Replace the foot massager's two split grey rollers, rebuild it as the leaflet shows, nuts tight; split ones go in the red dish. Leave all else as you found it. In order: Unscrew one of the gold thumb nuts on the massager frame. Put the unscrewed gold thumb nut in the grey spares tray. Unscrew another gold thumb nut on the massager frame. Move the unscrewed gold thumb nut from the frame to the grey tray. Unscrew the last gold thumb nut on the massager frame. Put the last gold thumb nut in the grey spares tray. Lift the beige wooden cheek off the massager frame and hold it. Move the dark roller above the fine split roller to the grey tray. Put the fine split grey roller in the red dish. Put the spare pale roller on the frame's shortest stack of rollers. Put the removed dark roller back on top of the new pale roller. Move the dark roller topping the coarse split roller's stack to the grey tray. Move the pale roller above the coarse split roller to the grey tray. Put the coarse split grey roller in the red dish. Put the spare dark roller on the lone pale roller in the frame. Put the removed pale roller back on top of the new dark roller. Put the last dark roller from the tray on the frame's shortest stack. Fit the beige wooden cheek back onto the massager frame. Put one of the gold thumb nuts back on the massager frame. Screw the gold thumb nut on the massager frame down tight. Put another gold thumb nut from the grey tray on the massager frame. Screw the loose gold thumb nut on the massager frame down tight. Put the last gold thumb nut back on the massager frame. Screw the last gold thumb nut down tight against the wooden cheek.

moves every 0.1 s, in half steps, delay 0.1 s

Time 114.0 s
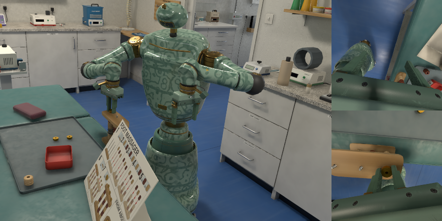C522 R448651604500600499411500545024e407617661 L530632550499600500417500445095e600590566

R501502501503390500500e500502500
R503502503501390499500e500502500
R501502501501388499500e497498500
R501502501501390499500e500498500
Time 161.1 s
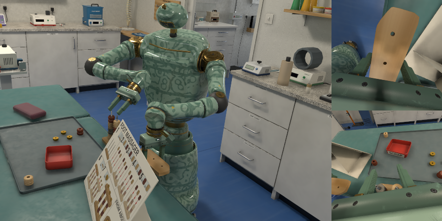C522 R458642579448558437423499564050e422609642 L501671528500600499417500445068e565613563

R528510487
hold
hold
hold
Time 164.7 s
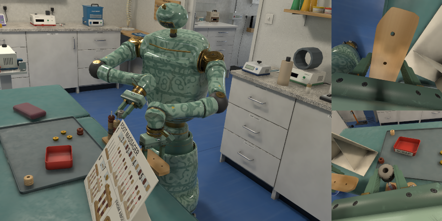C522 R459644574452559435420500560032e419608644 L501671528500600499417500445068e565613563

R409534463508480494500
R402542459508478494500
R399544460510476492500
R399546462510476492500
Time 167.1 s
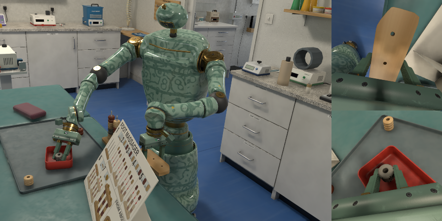C522 R402687541484570430403501523032e424619645 L501671528500600499417500445068e565613563

R499510501500500500508
hold
hold
hold
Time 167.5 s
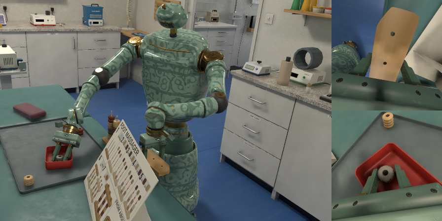C522 R402688541484570430403501523040e426620644 L501671528500600499417500445068e565613563

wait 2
R500480503
R500460506
R500448508e453456519
R503446511500500503510e457456518
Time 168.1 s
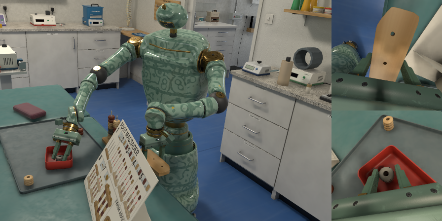C522 R402683542484570430403501523040e419614647 L501671528500600500417500445068e565613563

R503456508499504501500
R503472503497508500500
R501480499496518502500
R500480494490532505500
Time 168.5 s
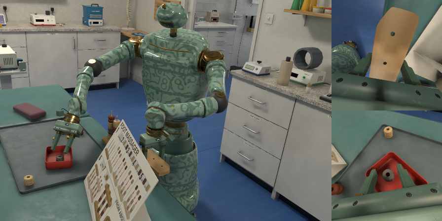C522 R402675543480569430404500527050e415610649 L501671528500600500417500445068e565613563

R501476493485542508500
R500474494483546509500
R500474494485540508500
R501482499489528506500
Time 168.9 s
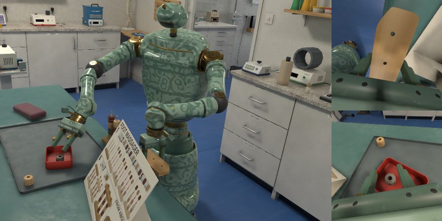C522 R402670542456560433416500554050e419613646 L501671528500600499417500445068e565613563

R503490500494516503500
hold
hold
hold
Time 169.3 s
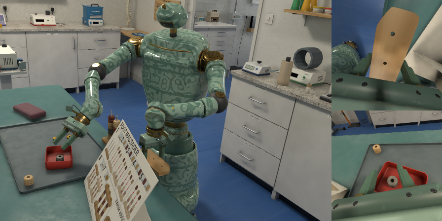C522 R402669541449557436422500563050e421614645 L501671528500600499417500445068e565613563

R499498504 L499498501
R496498507 L496498504 B501501501
R494498513 L493498510 B503502503
R492500520501502501500 L491498513500502500500 B505502505
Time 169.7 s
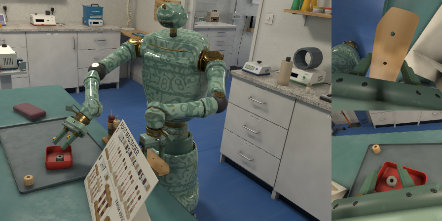C522 R402669542449557436422500562050e420614645 L501671528500600499417500445068e565613562

R490500526 L488498516 B506503506
R486500530500504500500 L484496521500504500500 B507504507
R485498535 L483496525 B508505508
R483498539500504500500 L481498526501504501500 B509505510
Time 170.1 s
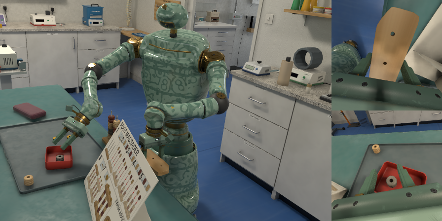C522 R402669542449557436422500562050e415615644 L500671528500600499417500445068e566614560

R481500545500504500500 L477498531501504501500 B511506511
R478500548500504500500 L476498532500506500500 B512507512
R476498551500506500500 L475498534500506500500 B513507513
R477498555500506500500 L475498537500506500500 B513507513
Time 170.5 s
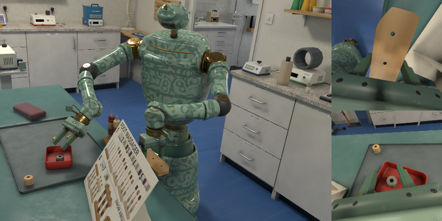C522 R402669541449557436422500562050e409615643 L501671528500600500416500445068e568614556

R474500558500506500500 L472498540500506500500 B514508514
R473500559500506500500 L471498541500506500500 B514508514
R474498558500506500500 L471498538 B514508514
R473498559500506500500 L471498541500504500500 B514508515
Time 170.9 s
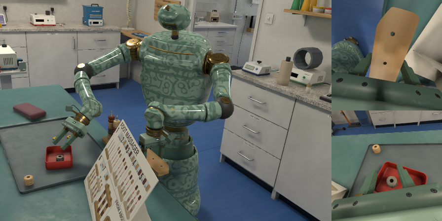C522 R402669542449557436422500562050e403615641 L500671528500600500417500445068e569615551

R473498559500506500500 L471496541500506500500 B514508515
R474500558501506501500 L474498538501506501500 B514508514
R476500556500506500500 L472498537501506501500 B514507513
R477500552500506500500e478490539 L473498535500506500500 B513507513
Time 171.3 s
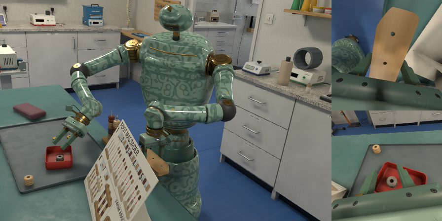C522 R402669542449557436422500562050e399615638 L500671528499600500417499445068e571616546

R478500551500506500500 L475498534500506500500 B512507513
R482498546 L479498532500504500500 B511506511
R484498542500504500500 L482498529500504500500 B510506510
R482500538500504500500 L481496526500504500500 B509505509
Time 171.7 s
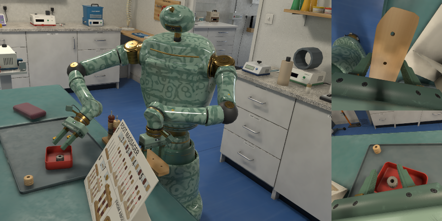C522 R402669541449557436422500562050e396613636 L500671528500600500417500445068e572616542

R486498533500504500500 L484498521500504500500 B508504508
R489498527 L487498518 B507504507
R490498520500502500500 L489498515 B505503505
R495498514 L493498510 B504502504
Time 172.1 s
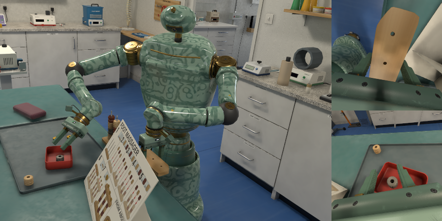C522 R402669541449558436422500562050e395612635 L500671527500600500417500445068e572616540

R496498510 L496498507500502500500
hold
hold
hold
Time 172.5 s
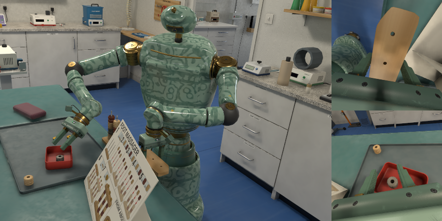C522 R402669541449558436422500562050e395612635 L500671528500600500416500445068e572616539

hold
R494502486500502500500
R484506467500506500500
R476512443500510500500
R469514424500514500500
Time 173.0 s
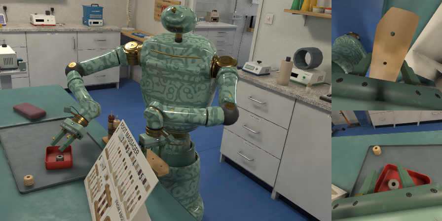C522 R399670536447558438424500565050e397614629 L500671528500600500416500445068e572616539

R465514414499516501500
R463516410499516501500
R463518413500516500500
R462518420500514500500
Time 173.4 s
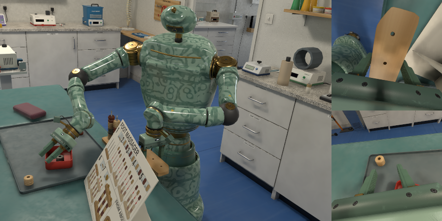C522 R392674517440557444432500573050e409617611 L500671527500600500416500445068e572616539

R470516441500512500500
R481512461500508500500
R491504481
R497498494499502501500
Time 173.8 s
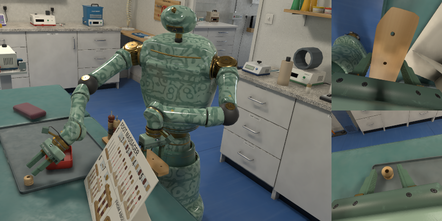C522 R386678505436558450438500578050e422618600 L500671527500600500416500445068e572616539

R499498501
hold
hold
R496508499
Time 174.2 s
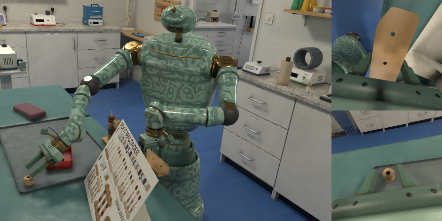C522 R386678504435557450438500579050e422619599 L500671527500600500416500445068e572616539

R491520495
R493526493499498499500
R496524496
R497522500
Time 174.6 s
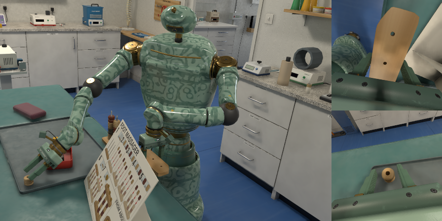C522 R384682503436557449438500578050e427621597 L500671527500600500416500445068e572616539

R501520501
R501510501
hold
R499498501
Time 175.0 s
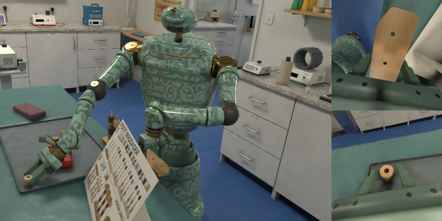C522 R384686503436557449438500578050e431622596 L500671527500600500416500445068e572616539

R499498501500500500478
hold
hold
hold
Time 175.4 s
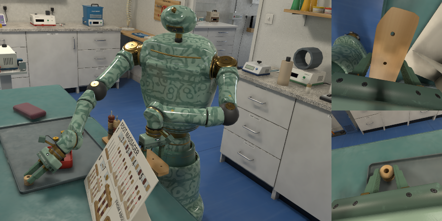C522 R384686503436558449438500578032e431622595 L500671527500600500416500445068e572616539

hold
R501498501500500500494
hold
R500498500
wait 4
R501480501
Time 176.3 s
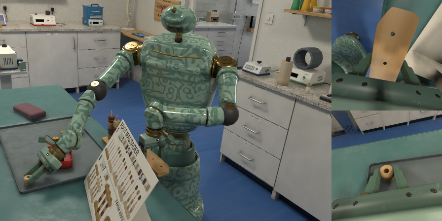C522 R384686503436558449438500578032e431622595 L500671527500600500416500445068e572616539

R503462503
R506452508
R516452515499500501500e446474527
R533452532500496503500
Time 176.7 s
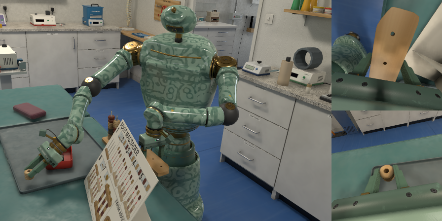C522 R386677505436557448437500578032e420618600 L500671527500600500416500445068e572617539

R549454550501494501500
R563450565500492500500
R572448573500490500500
R574446576500490500500
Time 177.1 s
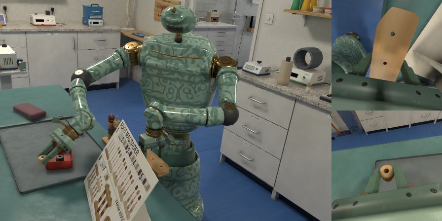C522 R399666518439557444432500574032e406614613 L500671527500600500416500445068e572617539

R576444574501490499500
R576442574501488499500e471482541
R573440571500488500500e478484534
R571440570501490501500e483486525
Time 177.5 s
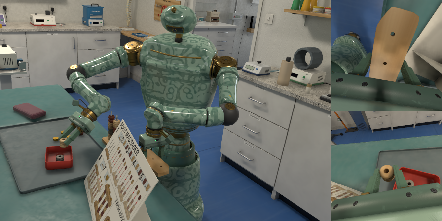C522 R415653534445557439426500567032e399611623 L500671527500600500416500445068e572616539

R570444566501490501500
R556456554500492500500
R539472538500494500500
R519486520
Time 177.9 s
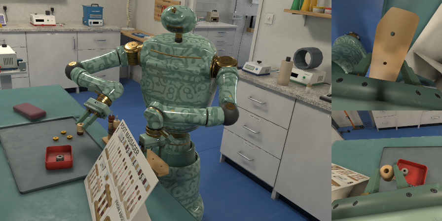C522 R426644546449557435422500562032e397610626 L500671528500600500416500445068e572617539

R507496507
hold
hold
hold
R503500497 L504498498 B499500499
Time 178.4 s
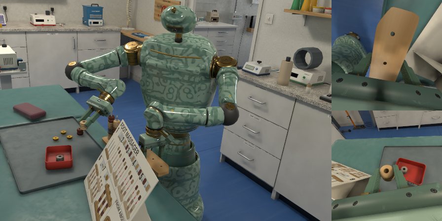C522 R427644547449557436422500562032e397610626 L500671527500600500416500445068e572616539

R507500490500498500500 L507498493500498500500 B498499497
R510498482 L511498488 B496498495
R513498477500496500500 L515498484500496500500 B494497492
R518498471500496500500 L520498481500496500500 B492497490
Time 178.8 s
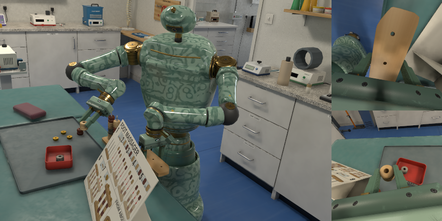C522 R427644547449557436422500562032e398610627 L501671527500600500417500445068e572616540

R521498465500494500500 L523496478500496500500 B491496489
R524498459500494500500 L527498473500494500500 B490495487
R525498455499494499500 L530498470500494500500 B489495485
R527498449499492499500 L532498467499494499500 B487495484
